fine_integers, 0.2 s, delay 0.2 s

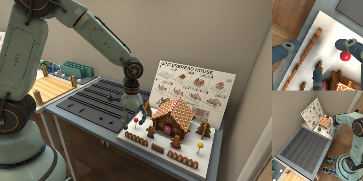R 222 -329 113, -6 0 -100, 99 -13 -6, 67, tips 0 -42 147, 36 21 147, -36 21 147. Base. Camera -267 -554 573, 81 33 -49, 39 -92 1
22230,-32915,11326,-23311,-20392,692,6681,0,-4152,14680,3570,2078,14699,-3581,2075,14684,0,0,0

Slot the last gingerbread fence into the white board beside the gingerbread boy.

26448,-25184,15781,-23439,-20518,314,6725,0,-4133,14678,3597,2108,14711,-3603,2102,14689,-7,5,0
